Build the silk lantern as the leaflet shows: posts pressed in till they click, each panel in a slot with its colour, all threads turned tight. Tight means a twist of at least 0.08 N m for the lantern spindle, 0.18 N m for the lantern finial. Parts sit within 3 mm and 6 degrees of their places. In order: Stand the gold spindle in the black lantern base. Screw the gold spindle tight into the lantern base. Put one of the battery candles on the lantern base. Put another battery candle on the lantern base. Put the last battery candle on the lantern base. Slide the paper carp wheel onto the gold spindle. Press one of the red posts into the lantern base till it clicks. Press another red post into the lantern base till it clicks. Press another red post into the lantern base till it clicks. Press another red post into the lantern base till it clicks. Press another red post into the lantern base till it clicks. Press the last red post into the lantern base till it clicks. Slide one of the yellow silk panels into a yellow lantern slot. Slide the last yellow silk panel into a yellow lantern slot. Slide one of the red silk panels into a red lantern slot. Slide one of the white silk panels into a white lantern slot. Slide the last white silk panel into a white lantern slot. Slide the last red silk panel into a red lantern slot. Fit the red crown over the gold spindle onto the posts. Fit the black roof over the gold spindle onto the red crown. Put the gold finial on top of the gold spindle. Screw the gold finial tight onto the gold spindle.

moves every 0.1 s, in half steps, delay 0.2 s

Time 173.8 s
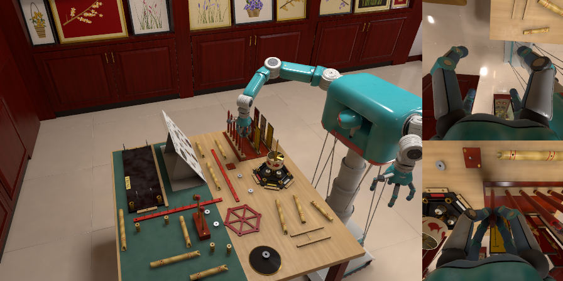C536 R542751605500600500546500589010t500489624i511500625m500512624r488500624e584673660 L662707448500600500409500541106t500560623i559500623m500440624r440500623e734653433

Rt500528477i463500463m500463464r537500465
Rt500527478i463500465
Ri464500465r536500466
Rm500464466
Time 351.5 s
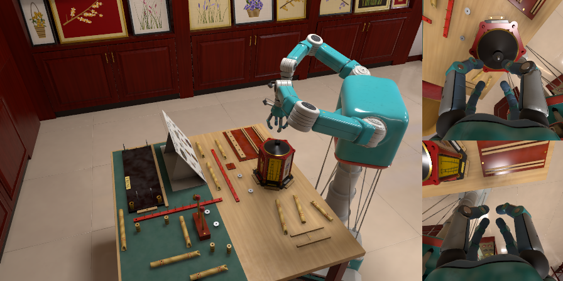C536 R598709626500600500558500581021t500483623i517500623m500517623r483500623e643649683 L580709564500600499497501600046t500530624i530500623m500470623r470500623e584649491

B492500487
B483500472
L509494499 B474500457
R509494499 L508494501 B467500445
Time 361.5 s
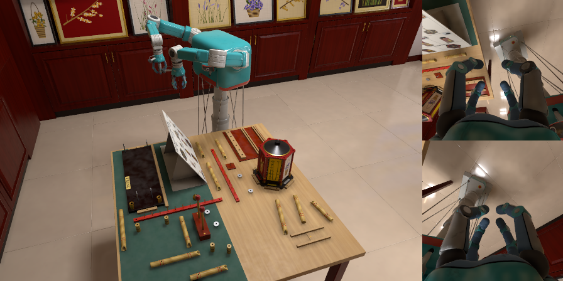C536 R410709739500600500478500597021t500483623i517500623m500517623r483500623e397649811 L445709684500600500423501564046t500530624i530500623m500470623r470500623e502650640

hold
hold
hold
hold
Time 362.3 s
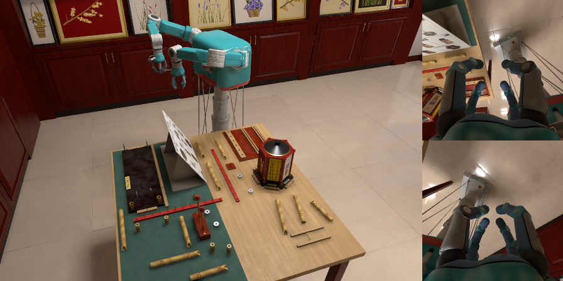C536 R411709737500600500476500597021t500483623i517500623m500517623r483500623e396649809 L446709683500600499422501562046t500530624i530500623m500470623r470500623e504649640

B519500505
B531500499
B540498487
B547498488
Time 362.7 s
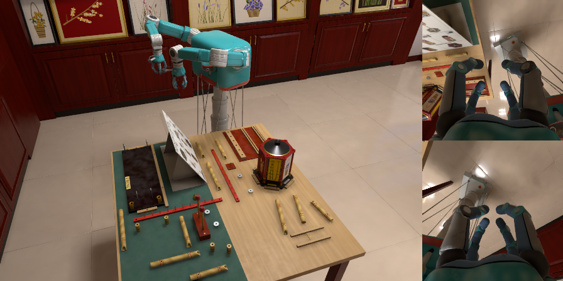C536 R409709732500600499472500596021t500483623i517500623m500517623r483500623e392649803 L446709678500600499420500559046t500530624i530500623m500470623r470500623e506649638

B554497492
B560497495
B564497498
B567497500
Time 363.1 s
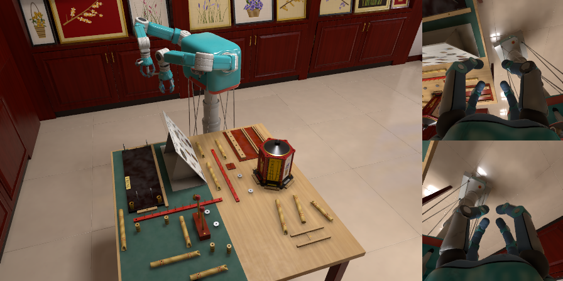C536 R388709718500600500473500596021t500483623i517500623m500517623r483500623e370649789 L424709665500600499420501561046t500530624i530500623m500470623r470500623e483649623

B568497502
B567497505
B565497507
B561498508
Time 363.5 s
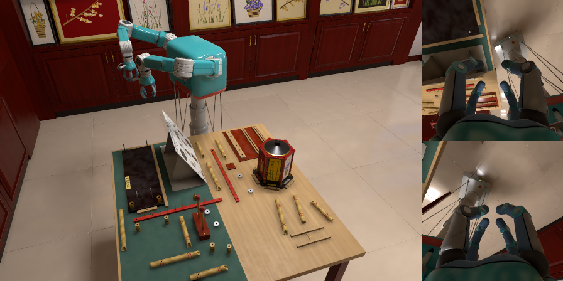C536 R363710702500600500474500597021t500483623i517500623m500517623r483500623e347649773 L399709649500600499421501561046t500530624i530500623m500470623r470500623e458650606

B556498509
B549498509
B541499509
B532499510
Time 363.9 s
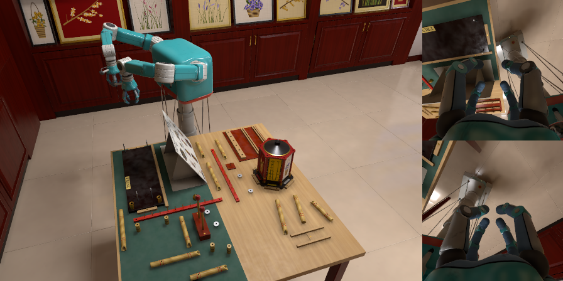C536 R342710688500600500474500596021t500483623i517500623m500517623r483500623e326649760 L379710635501600500421501561046t500530624i530500623m500470623r470500623e438650593

B522499509
B511499508
hold
hold
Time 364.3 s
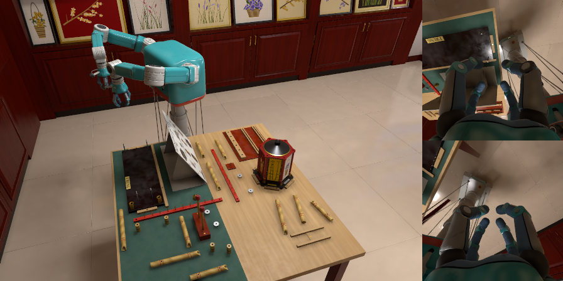C536 R334710682500600500472500596021t500483623i517500623m500517623r483500623e317649753 L371710628501600500420501560046t500530624i530500623m500470623r470500623e432649587

hold
hold
hold
hold
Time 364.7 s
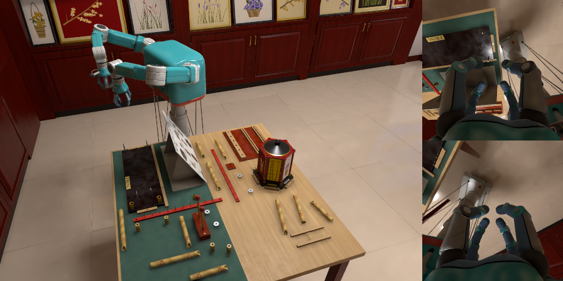C536 R335709682500600500472500596021t500483623i517500623m500517623r483500623e317649752 L372709628500600499420501560046t500530624i530500623m500470623r470500623e432650587

hold
hold
hold
L504498499500498500500
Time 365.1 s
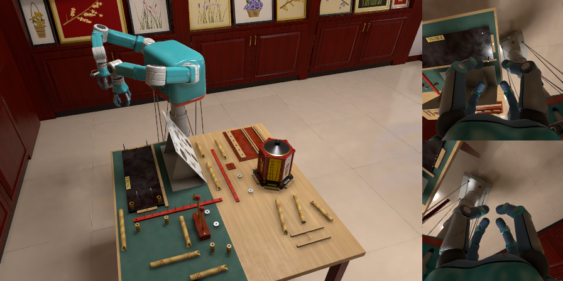C536 R335709682500600500472500596021t500483623i517500623m500517623r483500623e317649752 L372709629500600499420501559046t500530624i530500623m500470623r470500623e432650587

L515498487500486500500
L530496473500470500500
L554496449500446500500
L574498426500424500500
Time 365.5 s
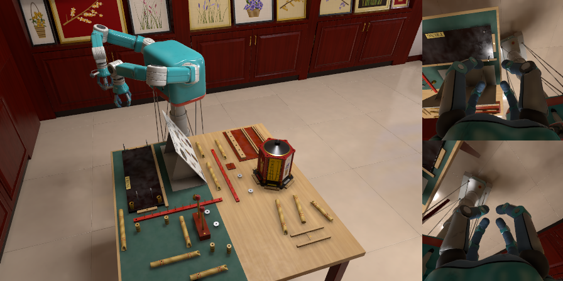C536 R335709682500600500472500596021t500483623i517500623m500517623r483500623e317649752 L374709627501600499415501553046t500530624i530500623m500470623r470500623e433649587

L586498415500414500500
L587498414500412500500
L587498414500410500500
L586498415500410500500e613500496
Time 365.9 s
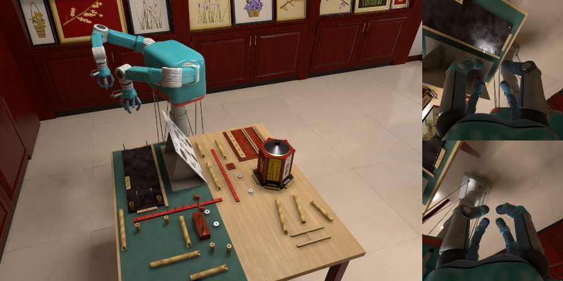C536 R335709682500600500472500596021t500483623i517500623m500517623r483500623e317649752 L392709608500600500400500491046t500530624i530500623m500470623r470500623e459649579

L586498415500410500500e608498506
L586496415500410500500e603508510
L585498413499410498500e596514514
L585498413499410498500
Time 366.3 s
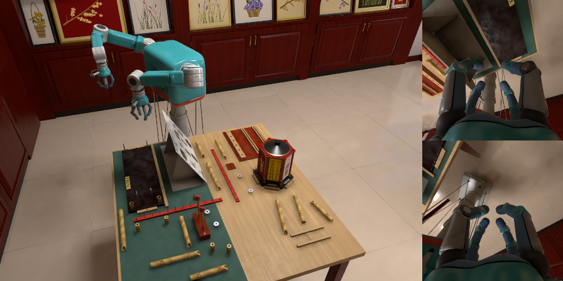C536 R335709682500600500472500596021t500483623i517500623m500517623r483500623e317649752 L410709588500600500428500430046t500530624i530500623m500470623r470500623e483650579

L585498413500410500500
L585498413500410500500
L585498413499410498500
L585498413499410498500
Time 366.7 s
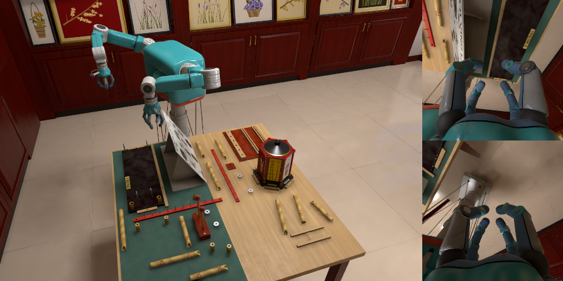C536 R335709682500600500472500596021t500483623i517500623m500517623r483500623e317649752 L426709571500600501480500402046t500530624i530500623m500470623r470500623e497652583

L585498413499410498500
L585498413499410498500
L585498413499410498500
L587498412499410498500
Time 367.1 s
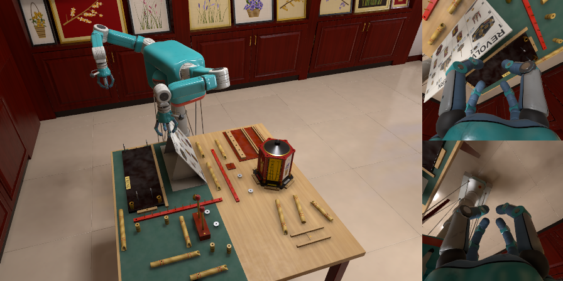C536 R335709682500600500472500596021t500483623i517500623m500517623r483500623e317649752 L447709550500600501554501416046t500530624i530500623m500470623r470500623e509655588

L586502410498412501500
L583512413498414501500
L572542427499424498500
L556574442499440498500
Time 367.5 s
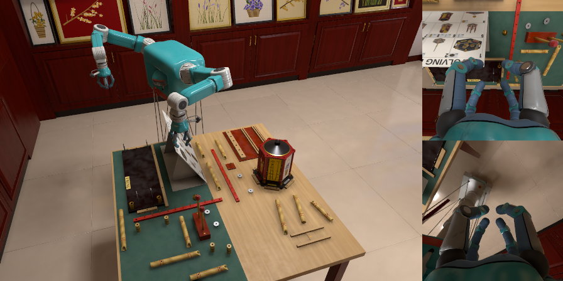C536 R335709682500600500472500596021t500483623i517500623m500517623r483500623e317649752 L465711530499600501595501468046t500530624i530500623m500470623r470500623e510656588

L534600465499464498500
L516614485498484501500
L505620496498496501500e474518481
L502620501e464520477
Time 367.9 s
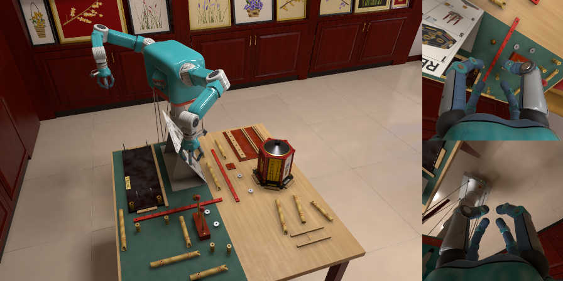C536 R335709682500600500472500596021t500483623i517500623m500517623r483500623e317649752 L473732521500600501600500498046t500530624i530500623m500470623r470500623e505659584

L500618500
L502620499
L502620501
L502612501
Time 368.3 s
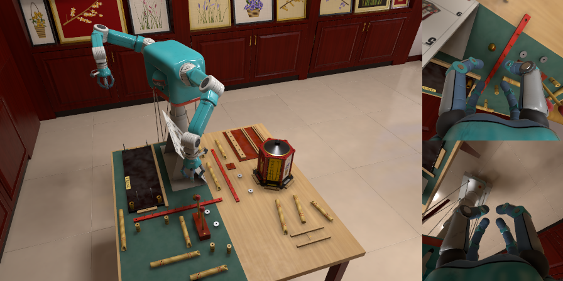C536 R335709682500600500472500596021t500483623i517500623m500517623r483500623e317649752 L473759521500600501600500498046t500530624i530500623m500470623r470500623e496666578

L502588501498500499500
L500558500
L500528500
hold
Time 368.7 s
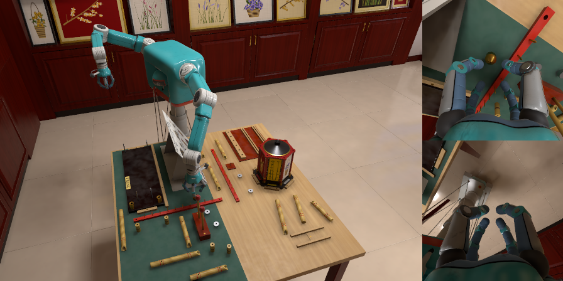C536 R335709682500600500472500596021t500483623i517500623m500517623r483500623e317649752 L474778521500600501600500498046t500530624i530500623m500470623r470500623e490676575

hold
hold
hold
hold
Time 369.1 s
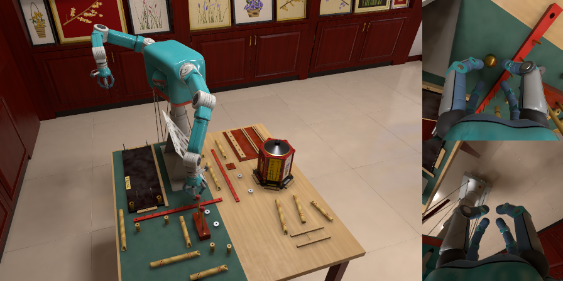C536 R335709682500600500472500596021t500483623i517500623m500517623r483500623e317649752 L473781521500600500600500498046t500530624i530500623m500470623r470500623e489679575

hold
hold
L502496499
hold
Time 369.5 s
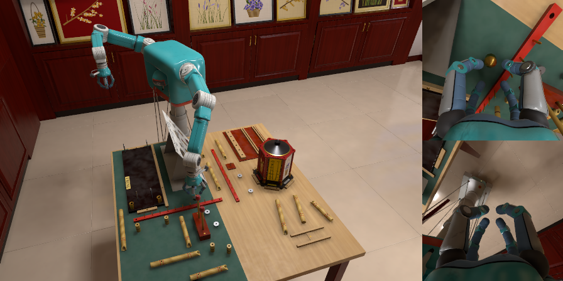C536 R335709682500600500472500596021t500483623i517500623m500517623r483500623e317649752 L473781521500600500600500498046t500530624i530500623m500470623r470500623e489679575

hold
hold
L502512508
L502530514
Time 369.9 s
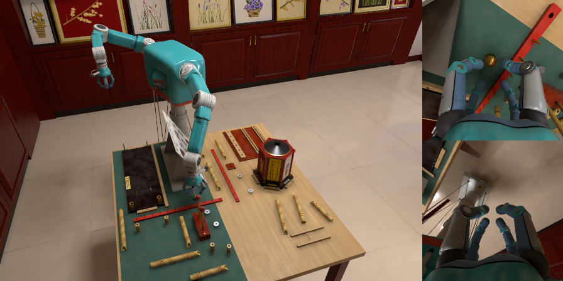C536 R335709682500600500472500596021t500483623i517500623m500517623r483500623e317649752 L473780521500600500600500498046t500530624i530500623m500470623r470500623e489679575

L501540512
L501538504
L500530500
L502518499
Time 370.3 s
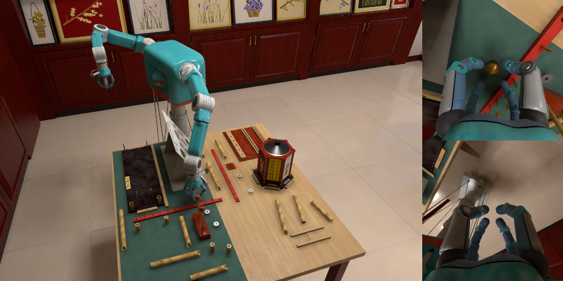C536 R335709682500600500472500596021t500483623i517500623m500517623r483500623e317649752 L474788523500600501600500498046t500530624i530500623m500470623r470500623e487684574

hold
L502500501
hold
Lt500494500i494500500m500504500r505500500
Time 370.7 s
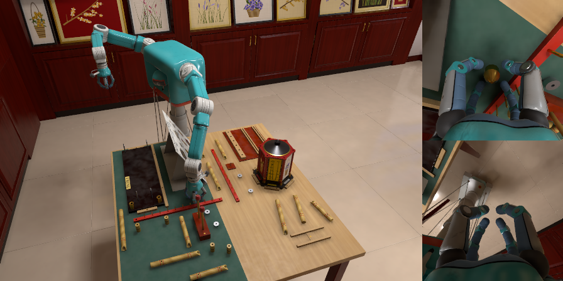C536 R335709682500600500472500596021t500483623i517500623m500517623r483500623e317649752 L474791523500600500600500498046t500530624i530500623m500470623r470500623e486687574

hold
Lt500494500i494500500m500505500r505500500
Lt500494500i494500500m500505500r505500500
Lt500494500i494500500m500504500r505500500
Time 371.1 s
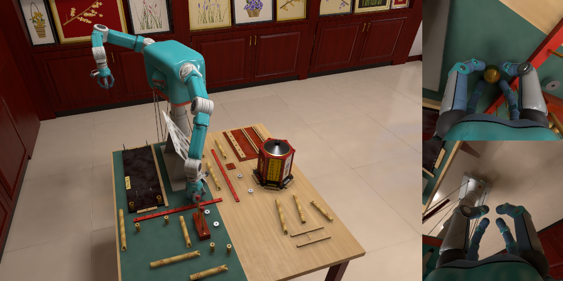C536 R335709682500600500472500596021t500483623i517500623m500517623r483500623e317649752 L474791523500600500600500498037t500524624i525500623m500474623r474500623e486687574

Lt500494500i494500500m500505500r505500500
Lt500494499i499500499m500505500r505500500
Lt500499499m500505500r505500500
Lm500502500r505500500
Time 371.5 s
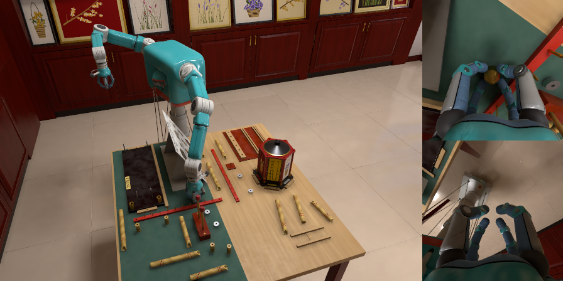C536 R335709682500600500472500596021t500483623i517500623m500517623r483500623e317649752 L474791523500600500600500498025t500517624i520500624m500479623r480500623e486687574

Li501500500m500500499r506500500
Lt500496499i495500499m500505498r505500498
Lt500491497i488500496m500512495r511500494
Lt500489495i485500493m500515493r513500492
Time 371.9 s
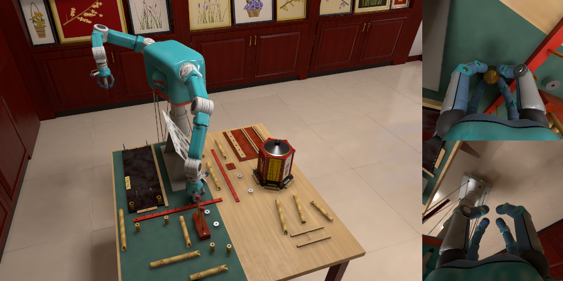C536 R335709682500600500472500596021t500483623i517500623m500517623r483500623e317649752 L474791523500600500600500498024t500518623i521500623m500480623r483500624e486687574

hold
Lt500491496i487500494m500514494
Lr512500494
hold
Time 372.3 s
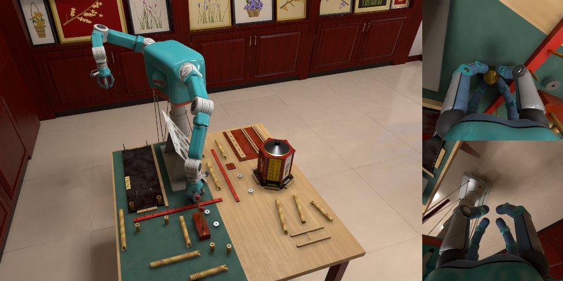C536 R335709682500600500472500596021t500483623i517500623m500517623r483500623e317649752 L474791523500600500600500498021t500516623i519500623m500481622r484500622e486687574

hold
R502486501 L501488502
R500476508 L500474500
R489476541500506500500 L494446493500496500500
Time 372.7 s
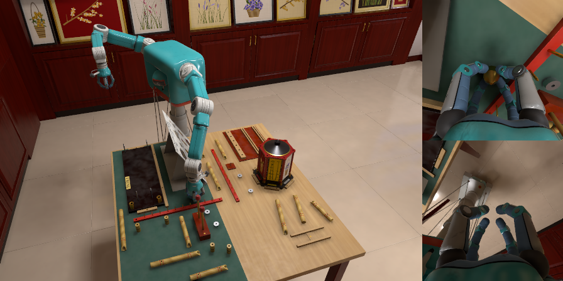C536 R335709682500600500472500596021t500483623i517500623m500517623r483500623e317649752 L474791523500600501600500498021t500516623i519500623m500481623r484500622e486686574

R478484581500514500500 L488420487500490500500
R472494610500518500500 L480402481501486502500t500490495i485500493m499516493r513500493
R469502622500518500500 L474392476501482502500t500488494i483500492m499518491r515500492
R467506622500520500500 L471388473500482500500t500487493i482500490m499519490r517500491
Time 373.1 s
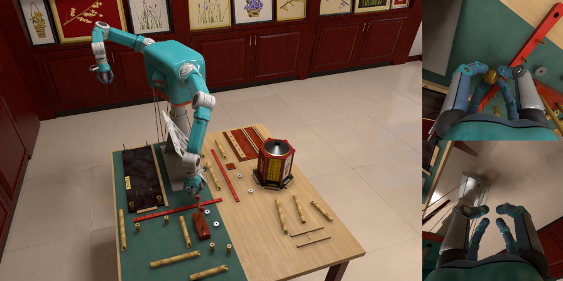C536 R331706697500600500480500598021t500483623i517500623m500517623r483500623e317648768 L471776520500600500600500505021t500516623i519500623m500481623r484500622e489677575

R467508622502520499500e531506628 L473388471500482500500m499519490
R466508625502520499500e544506623 L473388471500482500500m499519490
R467506622500520500500 L471390471500480500500i482500491m499519490
R468506620500518500500 L473390471500480500500
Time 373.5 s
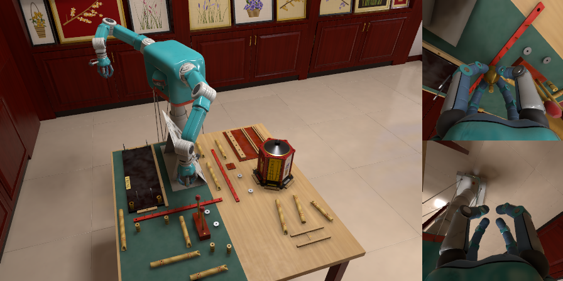C536 R324707720500600500493500600021t500483623i517500623m500517623r483500623e321649789 L466754514500600500599500517020t500516622i519500622m500482623r484500622e489669576

R470504613502518499500 L471388473500482500500
R478504588502514499500 L466388477500482500500
R484502559502508499500 L461394487500480500500
R492500529501504502500 L452418514502478499500e481462508
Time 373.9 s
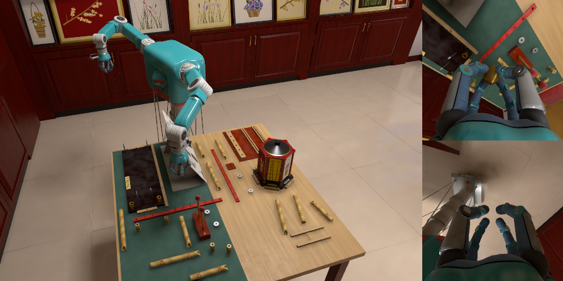C536 R317709746500600499508501600021t500483623i517500623m500517623r483500623e337653816 L458727508500600500595500532020t500516622i519500622m500482623r484500622e483662575

R498498509501502502500 L447444540500478500500
L456470548500482500500m499519490r516500492
L472488539500488500500m499519490
L486498523m499519490
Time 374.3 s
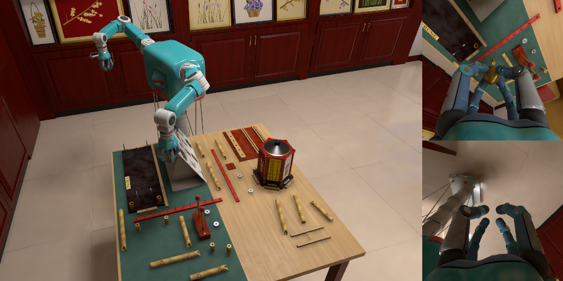C536 R315710750500600500510500600021t500483623i517500623m500517623r483500623e339653819 L448714514500600500589500547020t500516622i519500622m500482623r484500622e483655577

Lm499519490
Lm498520490
Lm498520490
L500496500m498520490 B499500502
R501498502 Lm498519490 B493500510
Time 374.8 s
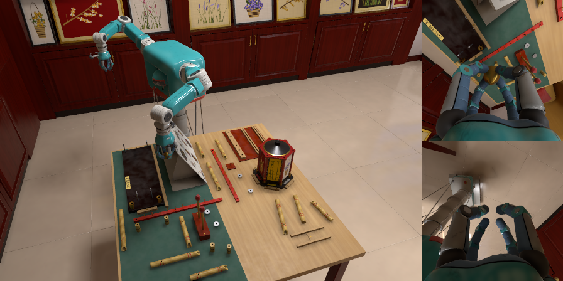C536 R315709750500600500510500600021t500483623i517500623m500517623r483500623e339653819 L446714517500600500587500549020t500516623i519500622m500482623r484500623e485654578

Lm498519490 B482500525
L510494506m498520490 B471500540
R510494506 L514492507m498520490r516499492 B461500552
Li482499491m498520490 B454501564
